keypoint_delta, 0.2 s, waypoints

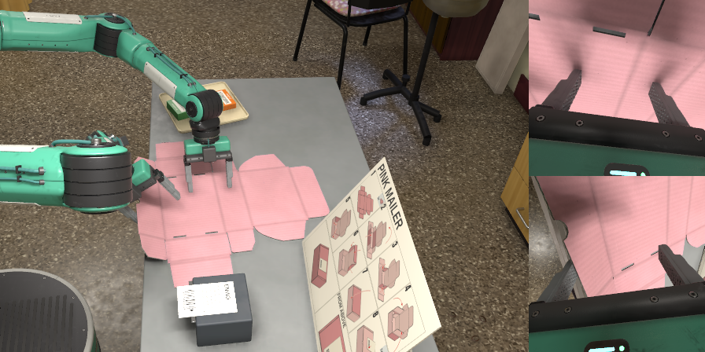R -207 989 1007, 52 85 11, 83 -53 18, 105. L -89 1029 1133, 8 94 -34, 97 0 23, 89. Base. Camera 1847, 3 66 75, 100 -5 0

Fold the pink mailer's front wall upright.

R518483505501498500495504497 L497515498504499501495500500 B500500500
